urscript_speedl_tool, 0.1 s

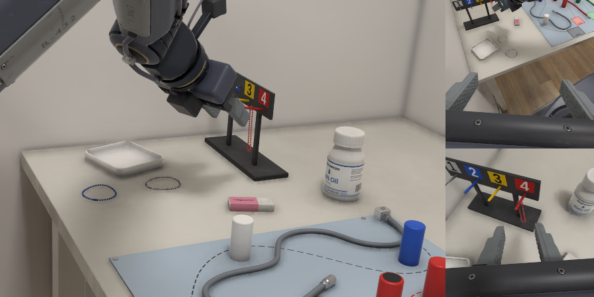R 29 301 967, 47 63 62, 79 0 -61, 40. L -417 129 860, 80 60 4, -2 9 -100, 110. Camera 413, 3 34 94, 100 -7 0

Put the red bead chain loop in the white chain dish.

speedl(in_tool([-0.007, 0.005, 0.067, 0.00, 0.00, 0.00]), a=5) # right
rq_move(163) # right
speedl(in_tool([0.000, 0.000, 0.000, 0.00, 0.00, 0.00]), a=5) # left
rq_move(0) # left
